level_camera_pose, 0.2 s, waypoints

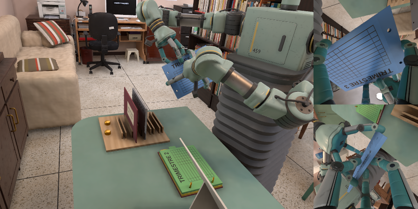R 109 259 902, 59 71 -38, -5 50 87, 25, tips 0 -21 147, 18 10 147, -18 10 147. L 145 303 879, -11 47 87, -86 39 -32, 142, tips 0 89 142, 79 -45 141, -78 -44 142. Base. Camera 567, 3 46 89, 100 -7 0
R527565475559571462495550587025t500500500i500500500m500500500 L536576470489547587414539468142t500500500i500500500m500500500 B500500500

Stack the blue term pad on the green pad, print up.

R526563476559571462495550587025m499501500 Lt501491504i486505506m514507506
